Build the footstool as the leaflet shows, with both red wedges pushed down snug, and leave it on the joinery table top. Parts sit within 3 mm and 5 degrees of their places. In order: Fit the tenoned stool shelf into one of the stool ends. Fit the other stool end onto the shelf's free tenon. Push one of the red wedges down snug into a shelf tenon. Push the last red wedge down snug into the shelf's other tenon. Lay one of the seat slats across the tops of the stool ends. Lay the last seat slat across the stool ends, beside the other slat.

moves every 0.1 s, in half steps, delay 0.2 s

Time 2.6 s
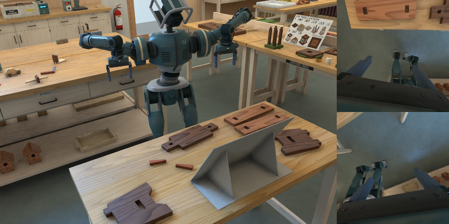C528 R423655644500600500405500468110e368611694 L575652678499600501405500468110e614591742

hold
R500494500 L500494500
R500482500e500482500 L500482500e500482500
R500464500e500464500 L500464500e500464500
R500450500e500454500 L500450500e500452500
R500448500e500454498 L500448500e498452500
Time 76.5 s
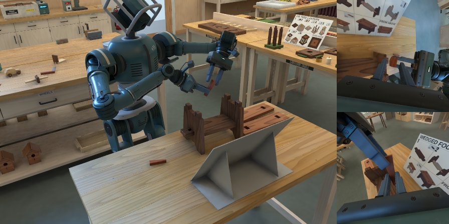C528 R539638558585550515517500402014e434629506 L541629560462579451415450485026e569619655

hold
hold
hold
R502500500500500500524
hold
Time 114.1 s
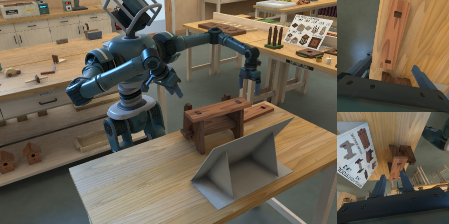C528 R504625522540582540429500571038e413610501 L605677635500600499554500416110e561611695

L513524514
hold
hold
hold
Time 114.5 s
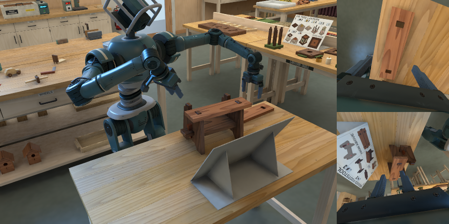C528 R504625522540582540429500571038e413611501 L609683639500600500555500417110e561612695

hold
L500522498
L499544496
L500560498
L502562498
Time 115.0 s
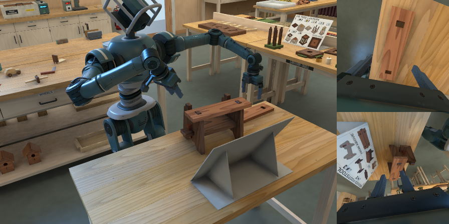C528 R504625522540582540429500571038e413611501 L609688639500600500555500417110e561612694

L502566500
L500564498
L500564500
L500564500
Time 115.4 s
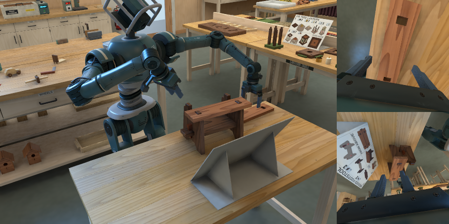C528 R504625522540582540429500571038e413611501 L609701639500600500555500417110e563616690

L500558500500502498500e508514478
L500546500e506508480
L500526500e504508489
Le501502496
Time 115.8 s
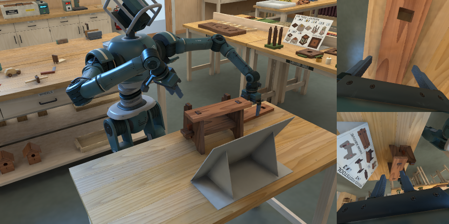C528 R504625522540582540429500571038e413611501 L609712639500600500555500416110e564619687

hold
L500498500500500500460
L500500500500500500460
L500500500500500500460
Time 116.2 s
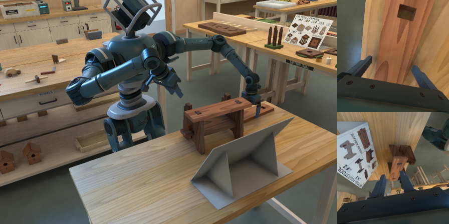C528 R504625522540582540429500571038e413610501 L609714639500600500555500416110e565619685

L500500500500500500460
L500500500500500500460
L500500500500500500490
L500500500500500500490
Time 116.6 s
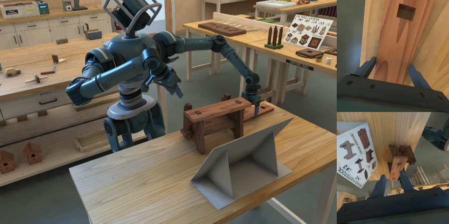C528 R504625522540582540429500571038e413610501 L609714638500600500555500416088e565619685

L500500500500500500490
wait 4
L514482508
L529462515
L542444518
L542432518
L533424514
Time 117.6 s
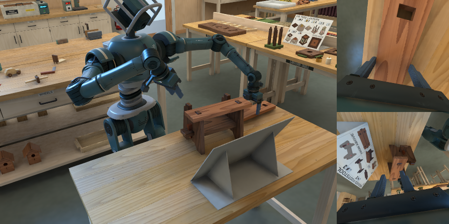C528 R504625522540582540429500571038e413610501 L614708641500600500555500416088e565618686

L520418508500498500500
L509412502
L502404500
L495398497
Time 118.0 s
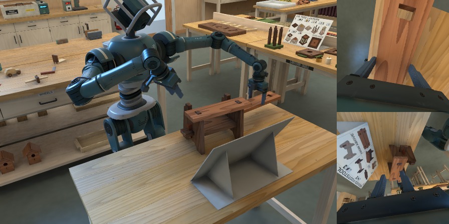C528 R504625522540582540429500571038e413610501 L619694643500600500555500416088e564615688

L490394492
L488392488e494474509
L481392485500502502500e496470503
L474392483e493472505
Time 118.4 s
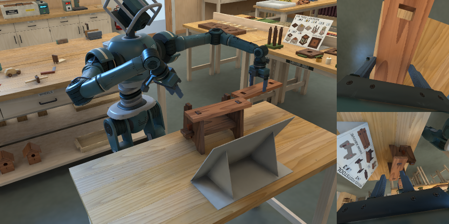C528 R504625522540582540429500571038e413610501 L618673642501600500555500416088e562611692

L469394477e496474501
L465398474498502500500e498476498
L459402469e499476494
L450406465500502500500e498470490
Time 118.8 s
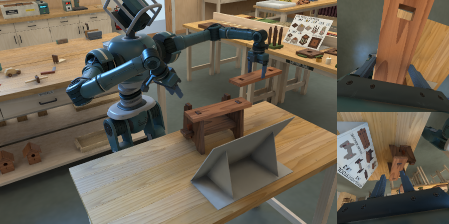C528 R504625522540582540429500571038e413611501 L612651639500600500554500416088e561605693

L443412460500504500500
L436418455
L432426452500504502500
L427436449500504502500
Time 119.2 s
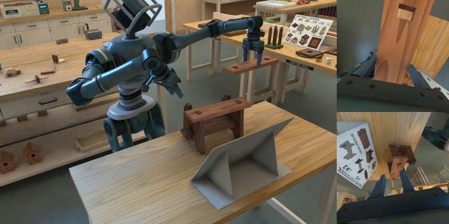C528 R504625522540582540429500571038e413611501 L600630630500600500552500415088e561598691

L422444444498506500500
L415456441
L411466440500504500500e501468471
L411480440500506500500e500468467
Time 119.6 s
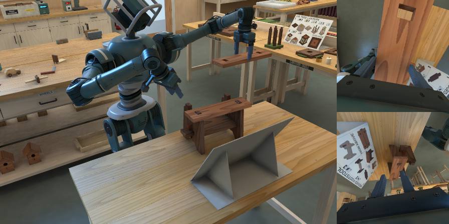C528 R504625522540582540429500571038e413611501 L586620621500600500549500413088e561594687

L411492438498506500500e500470465
L409508438498506502500
L411520438
L415536441500504502500
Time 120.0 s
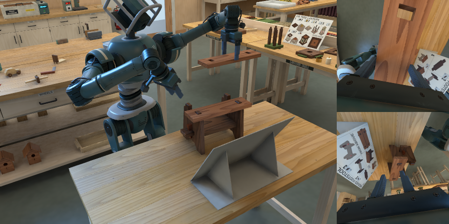C528 R504625522540582540429500571038e413611501 L567617609501600500547500412088e561588681

L422550446500506500500
L432570452e507500460
L442582460498504500500e507506462
L458592471e510518469
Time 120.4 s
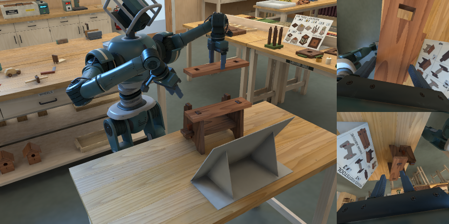C528 R504625522540582540429500571038e413611501 L550625597500600501544500410088e562585671

L472594481e512526477
L488586490e511528486
L495570497e509526492
L500558500e507522495
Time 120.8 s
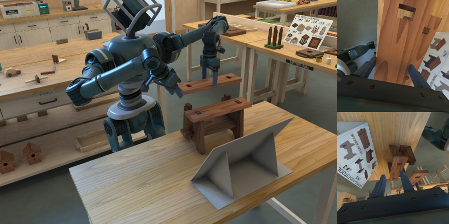C528 R504625522540582540429500571038e413611501 L542644592500600500543500410088e564588664

L500548500e505518495
L500526500
hold
hold
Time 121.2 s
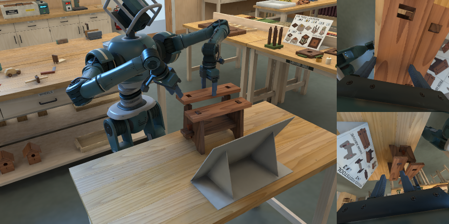C528 R504625522540582540429500571038e413611501 L542657592500600500543500410088e566593663

hold
hold
L500510500502502500500
L498520500502502498500
L498524500
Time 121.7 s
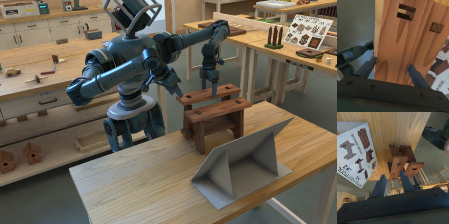C528 R504625522540582540429500571038e413611501 L542657592500600500542500409088e566593663

L498518500
L500514500
L500512500
L500514500
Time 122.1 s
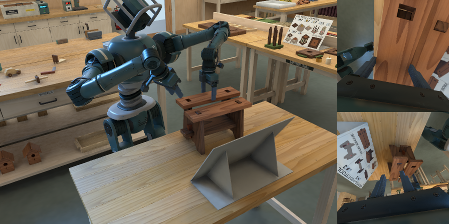C528 R504625522540582540429500571038e413611501 L542662592501600500542500409088e567595662

L500514500
L500508500
hold
hold
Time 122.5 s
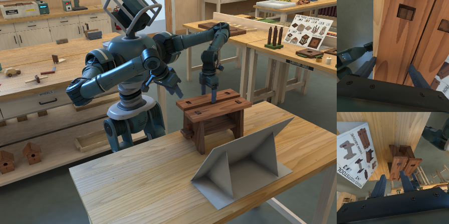C528 R504625522540582540429500571038e413611501 L542665592501600501542500409088e567596661

L498500500500500500518
hold
L500500500
hold
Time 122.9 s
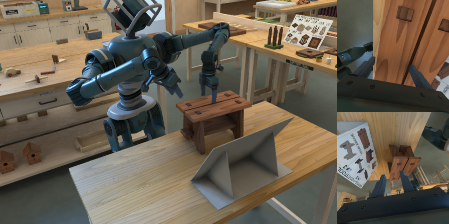C528 R504625522540582540429500571038e413611501 L542665592501600500542500409098e567596661

R500500500502500500540 L500496500
R500500500502500500540 L500482500
R500500500500500500540 L500462500
R500500500500500500540 L500444500
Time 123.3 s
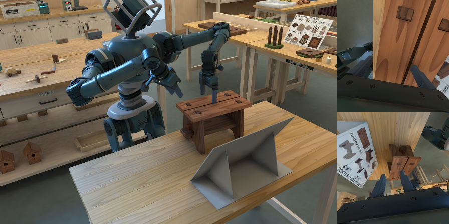C528 R504625522540582541429500571042e413611501 L542664592501600501542500409106e567596661

R500500500500500500540 L500432500e491468506
R500500500500500500540 L500428500
R500500500500500500537 L500430500
L500444500
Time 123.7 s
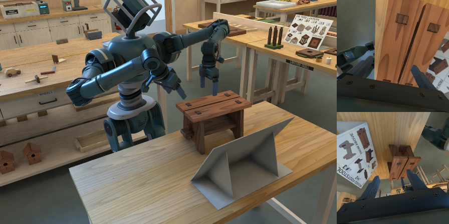C528 R504625522540582541429500571078e413611501 L542652592501600500542500409106e566592663

L500458500
L500478500
L500492500
hold
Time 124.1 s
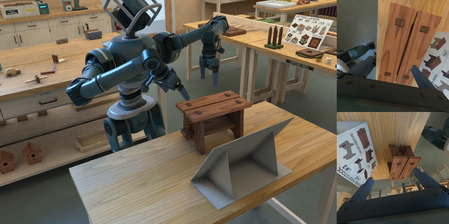C528 R504625522540582541429500571110e413611501 L542641592501600501542500409106e564587663

hold
hold
hold
hold
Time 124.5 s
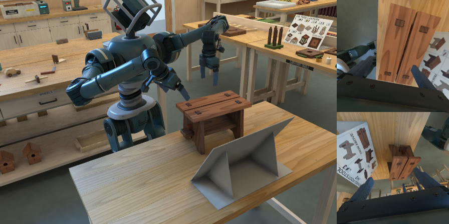C528 R504625522540582541429500571110e413611501 L542641592501600501542500409106e564587663

hold
hold
hold
hold
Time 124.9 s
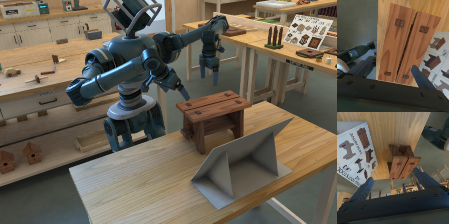C528 R504625522540582541429500571110e413611501 L542641592501600501542500409106e564587663

done
